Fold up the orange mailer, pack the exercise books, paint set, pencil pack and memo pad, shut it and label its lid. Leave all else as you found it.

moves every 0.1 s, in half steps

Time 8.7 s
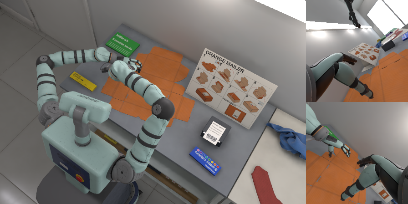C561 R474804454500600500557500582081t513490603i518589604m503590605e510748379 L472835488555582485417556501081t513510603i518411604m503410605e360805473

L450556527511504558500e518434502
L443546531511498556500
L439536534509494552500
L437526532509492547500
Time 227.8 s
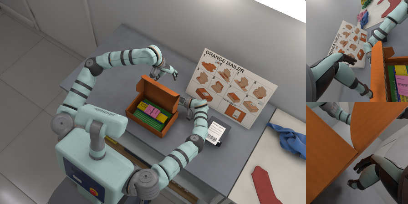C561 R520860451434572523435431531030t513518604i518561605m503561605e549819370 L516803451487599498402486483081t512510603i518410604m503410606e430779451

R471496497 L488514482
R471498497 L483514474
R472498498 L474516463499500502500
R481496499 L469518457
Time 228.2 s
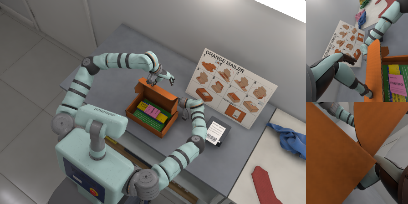C561 R514860451435572523435431531030t513518604i518561605m503561605e550818369 L512807444486599498402486483081t512510603i518410604m503410606e426780453

R491496499 L468518454499500504500
L470520455t501500500
L471524457498500503500t501501500
L472528459
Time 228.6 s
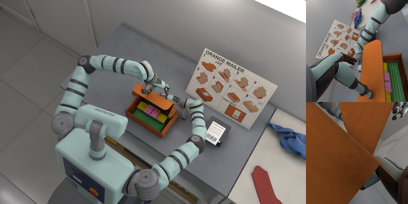C561 R514860451435572523435431531030t513518604i518561605m503561605e550818369 L506812435484599497403484483081t512510603i518410604m503410606e421780455

L472530462
L474534463501502496500
L474538463501502491500t502500500
L476536467502502482500t502500500
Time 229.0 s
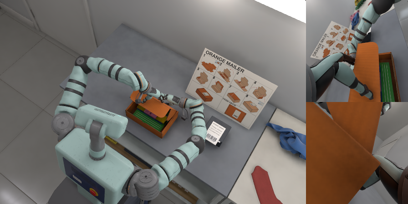C561 R514860451435572523435431531030t513518604i518561605m503561605e550818369 L501820427489599499402489484081t512512603i517409603m503410606e417782457

R497496498 L479536471503504473500i500501500
L481536475504508469500
L485534480502512468500t501498501i501504502
L488534482501516469500t499496501
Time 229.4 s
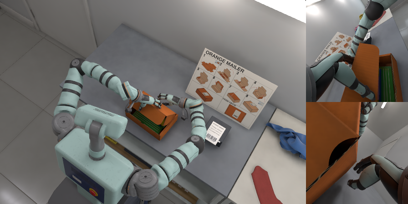C561 R514860451435572523435431531030t513518604i518561605m503561605e550818369 L497828422512599501401513491081t515515602i517410604m503410606e408793460

L492532487500518471500t498494502i501501500m500501500
L494530491501520474500t497490503i501502501m500502500
L497528493501524477500t498490503i501503501m500503500
L501524496499528480500
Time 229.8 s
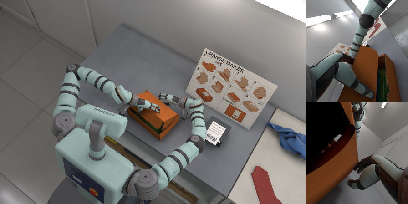C561 R514860451435572523435431531030t513518604i518560605m503561605e550818369 L497834420530595497405531507081t515512603i517410604m503413606e400807462

L504522498500530483500t498491502
L504514501501522488500t497492502
L503506499t497494502
Ri500502500 Lt497496501i502501501m500499500
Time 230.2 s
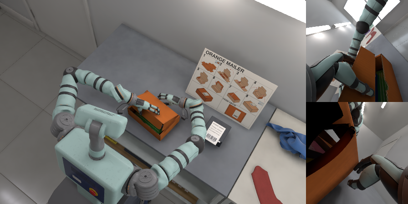C561 R514860451435572523435431531030t513518604i518559605m503561605e550818369 L497837420536593493409537518081t516510604i516411604m503413606e395813461

Lt497498501
Li502500500
Lt497498500
R498496496i500502501 Lt496498501m500499500
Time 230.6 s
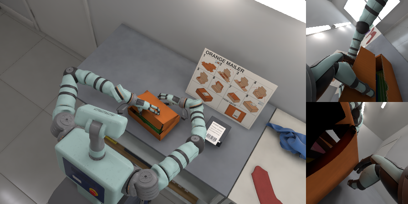C561 R514860451435572523435431531030t513518604i517560605m503561605e550818369 L497837420537593493409537518081t517511603i516411604m503412606e395813461

R497494493 Lt496499501
hold
Ri501502500
hold
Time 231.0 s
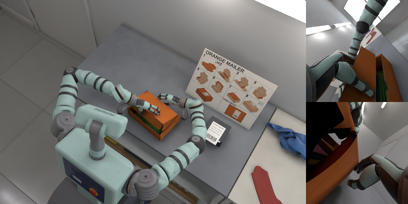C561 R514860451435572523435431531030t513518604i517560605m503561605e551818369 L497837420537593493409537518081t517512603i516412604m503412606e395813461

Ri501503500 Lt496498501
L501498498500502500500
R502496489i502503500 L503500495502514501500
R510496485 L504502491502528501500i501498499
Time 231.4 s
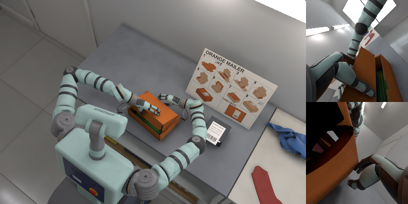C561 R514860450435572523435431531030t513518604i518560605m503561605e551818368 L497837419536593490410537524081t518511603i516411604m503412606e395812461

R514496483 L504506491502526501500
R513496485i501503501 L501510491503516502500
R508496488 L498514492504510505500
Ri500502501 L498516492503508507500
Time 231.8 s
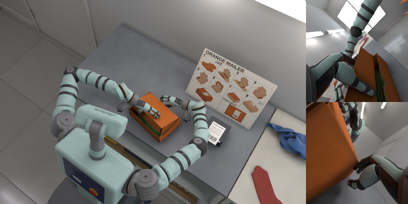C561 R517860448435572523435431531031t513518604i518562606m503561605e553817366 L497839418533593487413536534081t518511603i515410604m503412606e396812461

L498516492503508509500
L498516492505508511500i503500500m500499499
L500512493
Ri501502500 L502506497504502505500
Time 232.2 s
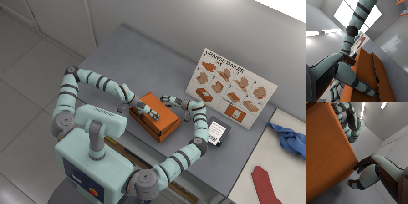C561 R517859448435572523435431531030t513518604i518561606m503561605e553817366 L496842417530595487413532536081t519512603i515410604m503411605e397812461

L496504492504494508500
L486506488505484511500
L483508486505478511500
Ri500501500 L478506485505476511500
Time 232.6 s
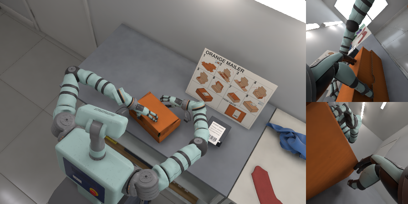C561 R517860448435572523435431531031t513518604i519562606m503561605e553818366 L493844415525596493407526524081t513510603i517411604m503411605e397811461

Ri499499499 L480510487504480512500t499500500i501500500
L486514488502486511500
L494518491503492509500
Ri500499500 L494522494503496507500
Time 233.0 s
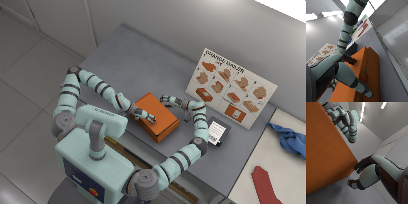C561 R517860448435572523435431531030t513518604i518561605m503561605e553818366 L491848413519598497403519515081t513510603i518411604m503411605e400811461

L496524495m500500501
L498522496501500503500
L497514498
hold
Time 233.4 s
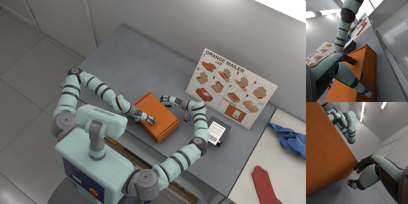C561 R517859448435572523435431531030t513518604i518560605m503561605e553817366 L490851413518598497403518515081t513510603i518413605m503408605e400814461

L499504497m501502501
Lm501503501
R501494498 L501500498t500499500i500501500m501504501
R520476492500504500500 L502472504501504503500t500494501i500507500m501509500
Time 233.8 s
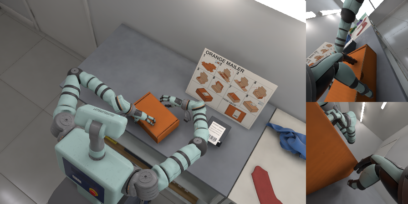C561 R518859448435572523435431531030t513518604i518560605m503561605e553817366 L490851413518598497403518515081t513509604i518414605m503410605e400814461

R544452481500508500500 L503436509501510506500t500489501i500511500m500513500
R551440467502512501500 L505432521503518507500t500487501i500509500m500512500
R547438455502514501500e541454439 L508450532503526507500t500487500i500510499m500513500
R545438448500516500500 L509466540504530508500t500489500i500505500m500512500
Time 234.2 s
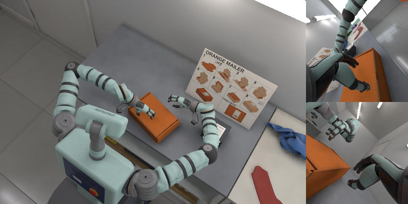C561 R529846440438572531438431537030t513518604i518560605m503561605e562809355 L492839419513599497406513531055t513495605i517427605m503426605e399802462

R544438450500516500500 L510472543504532508500t500495500i500504500m500505500
R544438450499516502500 L511474541503532507500t500499500m500501500
R542440451499516502500 L511474541504530508500t500493500i500506500m500501500
R528458466500510500500 L509474540504530508500t499500500i500501500m500501500
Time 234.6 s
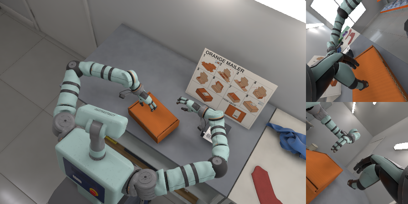C561 R539834430442572538444431545030t513518604i518560605m503561605e568799338 L494834429506600498415507553045t513489605i517432605m503430605e402800462

L509474540504530508500t500496500i500502500m500502500
L508476542504532508500t500501500m500502500
L508478542504530508500
L505482525504520505500
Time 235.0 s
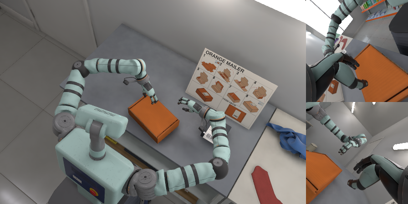C561 R539833430442572538444431545030t513518604i518560605m503561605e569798336 L496829438501600499429501571044t513489605i517432605m503432605e409798461

R498496496 L501490506
hold
hold
hold
hold
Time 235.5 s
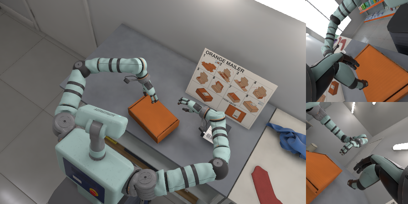C561 R539833430442572538444431545030t513518604i518560605m503561605e569798335 L496828438500600500430500572044t513489605i517432605m503432605e411798461

R497498501
R497498501 L495496497
R497496501
hold
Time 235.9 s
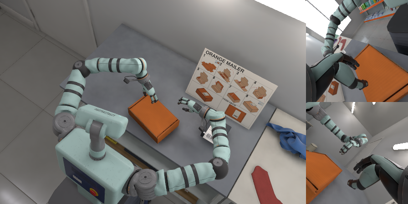C561 R539833430442572538444431545030t513518604i518560605m503561605e568798336 L496828438500600500430500572044t513489605i517432605m503432605e410798461

hold
L497498501
Rt500498501i500503501m500498499
Rt500491502i499512502m501487492
Rt500481501i497519501m501479478
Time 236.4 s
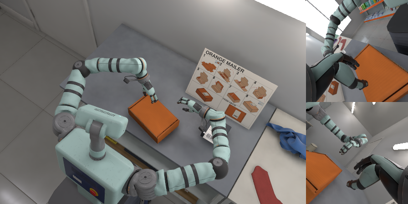C561 R539833430442572538444431545035t513513606i517568607m504553600e568798336 L496828438500600500430500572044t513489605i517432605m503432605e410798461

Rt500476498i495523498m502480468
Rt500480497i496517497m501488470
Rm500496479
Rm500499490
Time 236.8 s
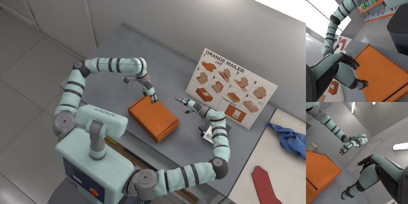C561 R539833430442572538444431545059t512491603i513588604m505536565e568798336 L496828438500600500430500572044t513489605i517432605m503432605e410798461

hold
R498496496500502500500t500505501i500499500m501500498
R505496467504512501500t500512501i500494501
R514494430509524501500t500516501i500489501
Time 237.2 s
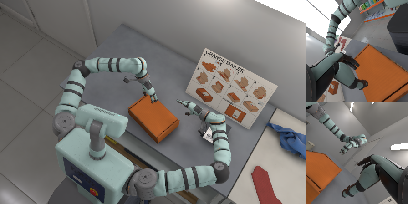C561 R541833425444571544447429547050t513498604i513584605m505536563e569798331 L496829439500600500430500572044t513489605i517432605m503432605e410798461

R515490409512530503500t500513500i500485501
R515490406511532505500t500512500i500487500
R515492409511532505500t500513500i500488500
R514492411512532503500t500514500i500488500 L497498501
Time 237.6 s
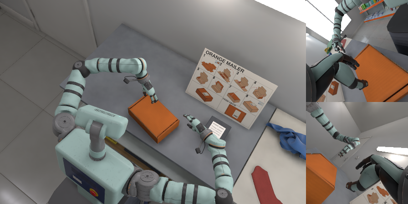C561 R545831405456564563463423552026t513513605i513568605m506536562e568794304 L496828438500600500430500572044t513489605i517432605m503432605e410798461

R517494417511532502500i500488500
R523492424512530503500t500505499i500494499
R530492434512530503500t500498500i500499500
R539492446512532503500t500499500i500499500
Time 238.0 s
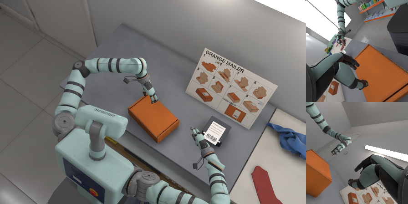C561 R552830390473557577477418553016t513519604i513560605m506536562e560786286 L496828438500600500430500572044t513489605i517432605m503432605e410798461

R546494456512532503500t501511498i501488498m500500499
R551494464511532505500t501500500i499500500m499500500
R553492468511532505500t500504499i500496499
R553492468511532502500t499496501i499504501m500500501
